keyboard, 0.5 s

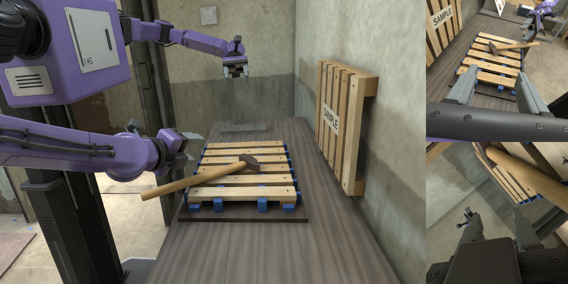R -75 255 618, 51 31 81, -51 86 -1, 50. L 71 149 987, -4 37 -93, -100 0 4, 60. Base. Camera 1193, -4 36 93, 100 10 0

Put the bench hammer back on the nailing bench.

R> d22 f3 w10 k16 q11 l7
